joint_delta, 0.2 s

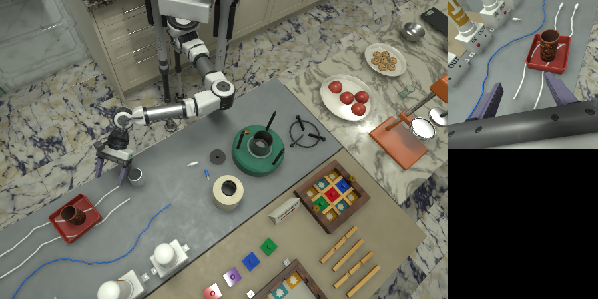R joints -41 96 85 105 127 65 -63, 889 -128 153, 76 -14 -63, -17 -98 0, 75. Torso joints 549. Base. Camera 1159 233 1104, -44 2 -90, -15 98 10

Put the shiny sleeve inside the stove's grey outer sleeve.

R423501503601512525453500 T499 B500500500
